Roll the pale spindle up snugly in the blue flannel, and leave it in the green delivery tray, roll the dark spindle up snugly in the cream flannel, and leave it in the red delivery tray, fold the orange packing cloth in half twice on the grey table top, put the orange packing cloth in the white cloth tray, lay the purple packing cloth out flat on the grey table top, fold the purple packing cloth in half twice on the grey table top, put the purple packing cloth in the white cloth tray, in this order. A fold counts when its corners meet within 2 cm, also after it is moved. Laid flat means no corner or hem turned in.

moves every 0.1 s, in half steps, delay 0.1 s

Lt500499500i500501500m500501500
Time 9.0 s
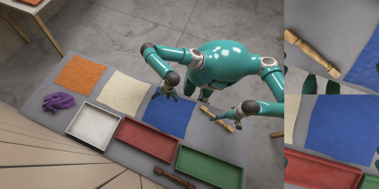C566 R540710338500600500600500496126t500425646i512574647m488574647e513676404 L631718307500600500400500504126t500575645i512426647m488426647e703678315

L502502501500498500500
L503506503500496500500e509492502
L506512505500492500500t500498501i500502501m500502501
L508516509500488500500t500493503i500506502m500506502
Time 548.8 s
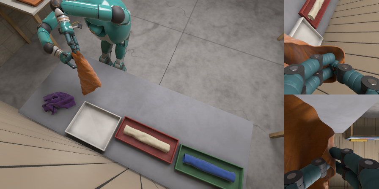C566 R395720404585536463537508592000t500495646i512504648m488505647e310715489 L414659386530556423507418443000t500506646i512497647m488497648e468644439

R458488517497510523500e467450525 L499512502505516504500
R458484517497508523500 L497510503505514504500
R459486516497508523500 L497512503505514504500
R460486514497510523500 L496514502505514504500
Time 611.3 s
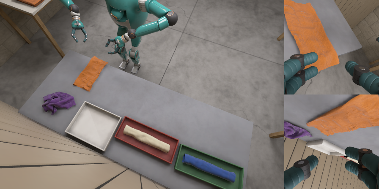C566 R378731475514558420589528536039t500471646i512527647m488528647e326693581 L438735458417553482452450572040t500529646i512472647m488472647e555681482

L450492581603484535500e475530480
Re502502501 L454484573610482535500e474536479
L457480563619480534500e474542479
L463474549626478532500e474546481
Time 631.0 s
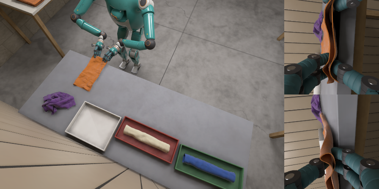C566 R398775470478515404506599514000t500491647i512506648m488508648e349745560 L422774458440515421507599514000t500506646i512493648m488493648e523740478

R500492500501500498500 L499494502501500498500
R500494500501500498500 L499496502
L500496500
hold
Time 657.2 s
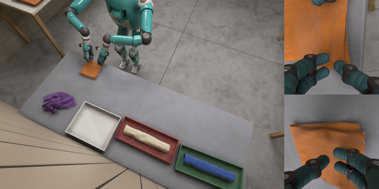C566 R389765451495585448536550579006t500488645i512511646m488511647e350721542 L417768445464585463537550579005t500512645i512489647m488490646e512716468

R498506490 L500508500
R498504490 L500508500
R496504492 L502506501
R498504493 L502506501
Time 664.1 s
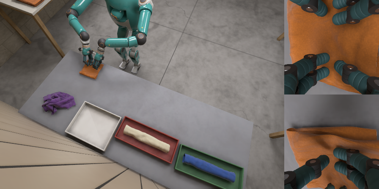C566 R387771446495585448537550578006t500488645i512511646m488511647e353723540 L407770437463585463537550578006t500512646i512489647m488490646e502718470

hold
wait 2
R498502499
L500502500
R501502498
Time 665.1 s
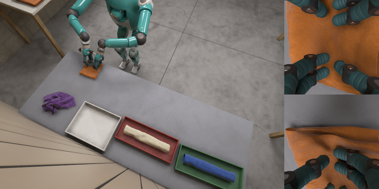C566 R387772445495585448537550578006t500488645i512511646m488511647e353724540 L407771436463585463537550578005t500512646i512489647m488490646e502719470

L500502500
R500504497 L498502499
L498502499
hold
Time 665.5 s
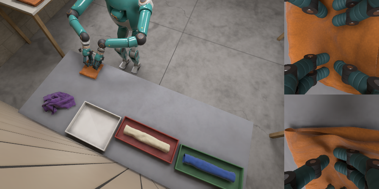C566 R387773445495585448537550578006t500488645i512511646m488511647e354724540 L407771436463585463537550578005t500512645i512489647m488490646e502719470

Lt500501500
Ri500501501 L500502500
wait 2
Ri500502500
R498504499 L498502499
Lt500502501
Ri500502501
R501502498
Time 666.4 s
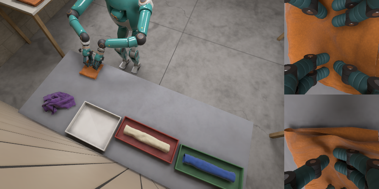C566 R387773445495585448537550578005t500488645i512510646m488511647e354724540 L407771436463585462537550578005t500511645i512489647m488490646e502719470

L498504499
Ri500503502
Lt500503501
hold
Ri500504501
Lt500503502
R500504500 L500502500
R502504501i500504502 L502504501t500504502
R502504504 L502504504
R502504507i500505502 L502504507
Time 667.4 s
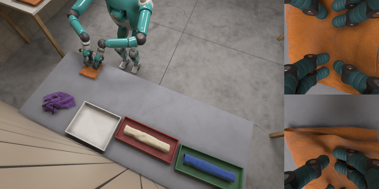C566 R387773445495585448537550578005t500488645i512510646m488511647e354724540 L407771437463585462537550578004t500511645i512489647m488490646e502719470

R504506508 L504506508
R505506509i500506502 L505508509
R507508511 L505508509t500505502
R504508511i500507503 L505508509t500506502
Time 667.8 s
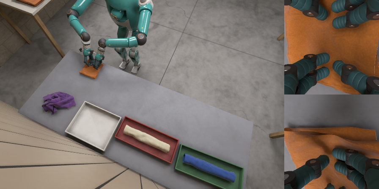C566 R388773446495585448537550578005t500488645i512509646m488511647e353725540 L407771438463585462537551578004t500510645i512489647m488490646e503719470

R504508511i500508503 L505508509
R504510511i500510503 L505510509t500507502
R505510509 L505510509
R504510508i500511504 L505510509t500509503
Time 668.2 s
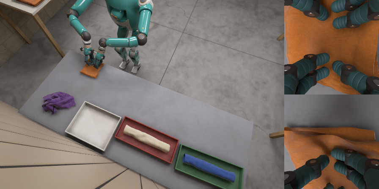C566 R389774448495585447537551578003t500488645i512507645m488510646e352725541 L408772440463585462536551578003t500509644i512489647m488490646e504720470

R502510507i500513504
R502510507i500514505 L502508504t500511504
L502508504
Ri500515505 Lt500512504
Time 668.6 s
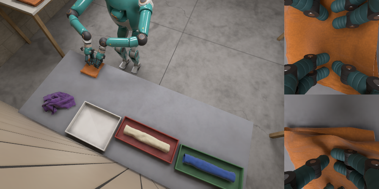C566 R389774449495585447537551578003t500488645i512507645m488510646e352725542 L408772441463585462536551578002t500509644i512489647m488490646e504720470

Ri500516505m500502500 Lt500512504
Ri500517505 Lt500513504
Ri500518506m500502501 Lt500513504
R502510504 L503510503t500514504
Ri500519506 L503510505
R504512508i500519505 L504510508
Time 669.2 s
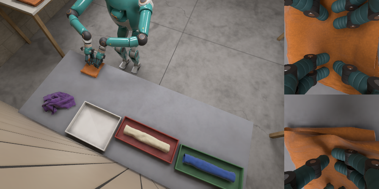C566 R389774450494585447537551578004t500488645i512508646m488511647e352725542 L408771441463585462536551578004t500511645i512489647m488490646e504720470

R504512511i500520505 L504512508t500513505
R504512514 L505512509t500513505
R504512514i500520505 L507512511
R506512515i500520506m500499500 L508512512t500514504
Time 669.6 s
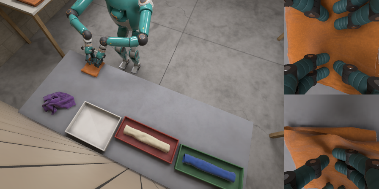C566 R390773451495585447537551578005t500488645i512509646m488512647e351725543 L409771443463585462536551578005t500511645i512489647m488490646e505720470

R506512515i500521505 L508512512
R506514515 L508512512t500514504
R506514515i500521505 L507512513t500514504
R506514515 L507514513
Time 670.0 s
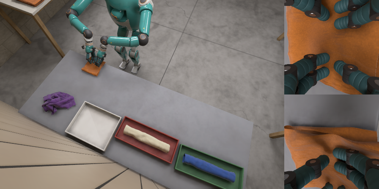C566 R391773454494585447537551578005t500488645i512510646m488511647e350726544 L410771445463585462536551578005t500512645i512489647m488490646e506720470

R506514515 L507514513
R504514514 L507514511t500513504
R504514511 L505514509
R504514511i500521505 L507512508
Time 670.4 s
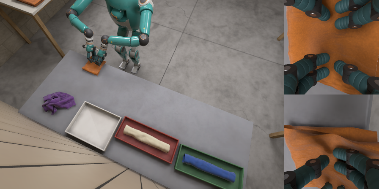C566 R393773456494585447537551578005t500488645i512510646m488511647e350726545 L411771447463585462536551578005t500512645i512489647m488490646e507721470

Ri500522505 L505512507
hold
Ri500522506 Lt500512504
Lt500512503
hold
R502514504i500522505
R501514506 L503512503
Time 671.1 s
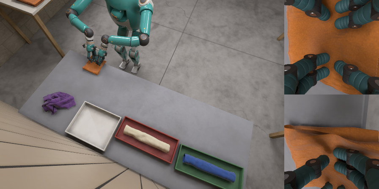C566 R393773457494585447537551578005t500488645i512510647m488511647e349726545 L411771448463585462536551578006t500512645i512489647m488490646e508721470

R502514507 L503512505t500511504
R502514507i500522505 L503512505
R502514510 L505512507
R503514513i500522505 L505512507t500511504
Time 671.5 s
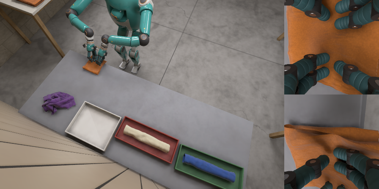C566 R393773458494585447537551578006t500488645i512511647m488511647e349726545 L412771449463585462536551578005t500512645i512489647m488490646e508721470

R504514514 L507512508
R506514512 L507512508t500511504
R504514511i500522505 L505512507
R502514510 L503512505
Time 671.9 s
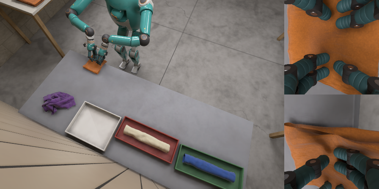C566 R394773460494585447537551578006t500488645i512511647m488511647e349727546 L412771450463585462536551578005t500511645i512489647m488490646e509721470

hold
L503512503
hold
hold
R499514504m500501500 L503510503m500499501
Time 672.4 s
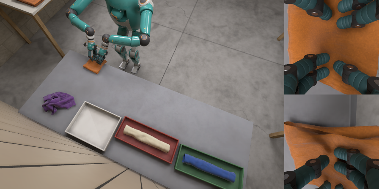C566 R395773460495585447537551578006t500488645i512511647m488511647e348727546 L413771451463585462536551578005t500511645i512489647m488490646e509721470

R497506507500500500500 L507502501500500500500
R492496509497498500500t500498500i500523505m500502500 L513494500499502502500t500513503i500498500m500498500
R488484511496498499500i500521504 L520482498497502503500
R486476514493498499500t500497500i500519502m500503500 L524472499495502503500t500510501i500497500m500497500
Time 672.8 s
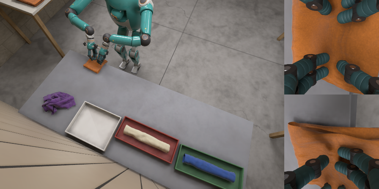C566 R394771461495584446536552577011t500487645i512520649m488512647e347726547 L414770451461584462537552577013t500518647i512488647m488488647e511721470

R491480518487498503500i500512500 L519476505489500507500t500505500
R498488519483498505500t500496500i500504499m500504500 L516486513485500509500t500500499i500495500m500495500e527498501
R506498521481500508500t500496500i500489497 L512498520481500511500t500495498i500496500e523506503
R510502523477500510500t500495500i500487497m500505500 L512500523478500511500t500497498i500495500m500495500e522516505
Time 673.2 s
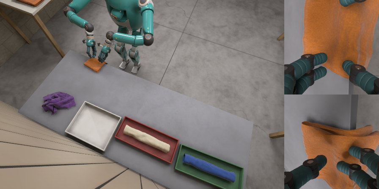C566 R393767465494578438533560573023t500484645i512533650m488515647e343726552 L418765452457578455534560572022t500524647i512485647m488485647e517720469

R513504526477500510500t500496500i500489497 L513506528478502511500i500496500m500496500
R513504531477500510500t500496500i500496498m500505499 L515502530478500511500t500501500i500496500m500496500
R513502531477500510500t500496500i500501499m500504500 L515502530478500511500t500503500i500496500m500496500
R513504531478500511500t500496500m500504500 L515504530477500510500t500503500i500496500m500496500
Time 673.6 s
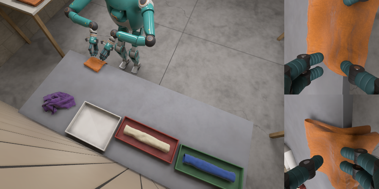C566 R395767471489566425528574561025t500478645i512521647m488520647e342731557 L421765458451566443529574561025t500522646i512480647m488480647e521724471

R513502528478502511500t500495500i500504500m500505500 L513504528477500510500t500504500i500495500m500495500
R514504527477502510500 L511504527478500511500
R512508523477500510500t500495500i500505500m500505500 L510506523477500512500t500505500i500495500m500495500
R509514520476500511500m500504500 L509512520476500511500t500503500i500497500m500497500e507534516
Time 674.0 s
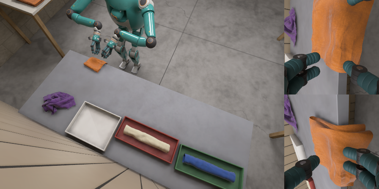C566 R398768477484551416522585548034t500473646i512525647m488525647e343737561 L424765464446552433523585548034t500526646i512475647m488475647e523731474

R509520520476500511500t500495500i500506500m500505500 L509520520476500511500t500506500i500495500m500495500e508536519
R508526519476500511500i500504500 L509526520476500511500t500503500i500497500m500497500e508542522
R506532518476500511500t500495500i500505500m500506500 L509534520477500512500t500506500i500494500m500494500e507546526
R508538519476502511500m500504500 L509538518476500514500t500503500i500497500m500497500
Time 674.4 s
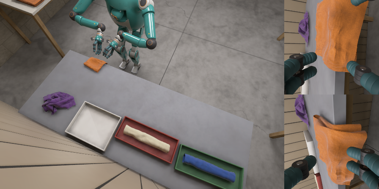C566 R400772481480534408515594532045t500468646i512531647m488530647e345745566 L425770468443535426516594531044t500531646i512470647m488470647e525739478

R507536516477502510500t500495500i500505500m500505500 L507534513477500512500t500505500i500495500m500495500
R506532512480500509500 L506532512481500508500
R504524508485500509500t500497500i500504500m500503500 L504524511485500506500t500504500i500496500m500496500
R503518505491500505500m500502500 L502518507489500504500
